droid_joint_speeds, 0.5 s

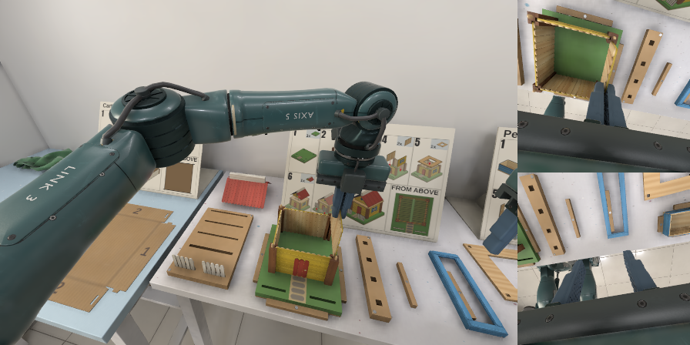R joints 137 62 -125 110 -68 91 39, 405 -312 200, 0 0 -100, 4 -100 0, 55. L joints 104 0 -93 71 -76 92 70, 468 -69 168, 0 0 -100, -1 -100 0, 3. Torso joints 293. Base. Camera 117 19 462, 83 18 -53, 22 -98 0

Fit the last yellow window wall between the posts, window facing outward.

[0.00, 0.00, 0.00, 0.00, 0.00, 0.00, 0.00, 0.50, -0.08, 0.01, -0.06, 0.06, -0.07, -0.09, 0.03, 1.00, 0.000, 0.000, 0.000, 0.000]
